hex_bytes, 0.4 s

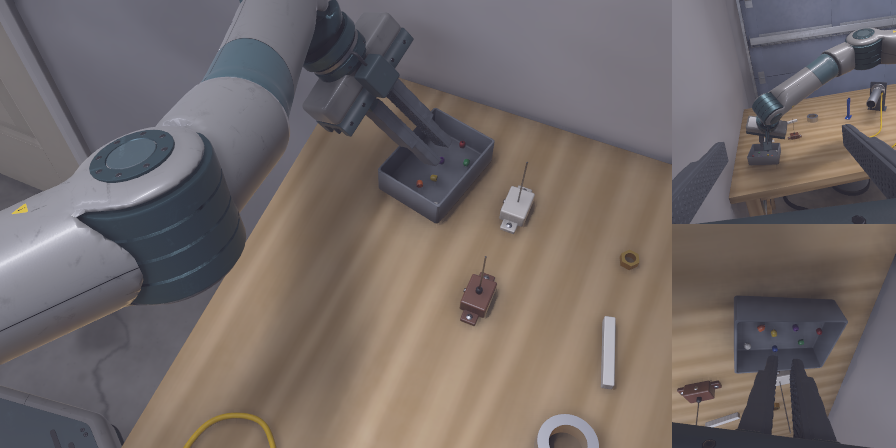R 67 795 590, 59 79 -13, 55 -28 79, 15. L -373 508 747, 83 21 -51, -52 -2 -85, 128. Camera 864, -5 85 52, 100 6 0

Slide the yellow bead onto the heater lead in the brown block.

8067F77FA8D26A8542E26800800800800800800000
